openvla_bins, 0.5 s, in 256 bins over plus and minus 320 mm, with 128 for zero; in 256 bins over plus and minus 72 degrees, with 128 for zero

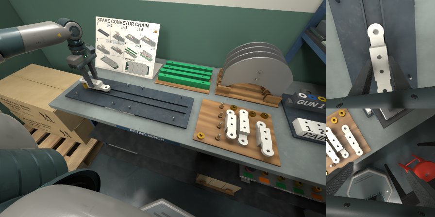R 413 40 234, 12 65 75, 52 60 -61, 128. L -368 -139 738, 1 67 74, -32 70 -64, 36. Base. Head 26 48. Camera 513, 0 -67 -74

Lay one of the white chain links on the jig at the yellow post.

128 128 128 128 128 128 255 127 129 130 128 128 128 51 128 128 128 128 128
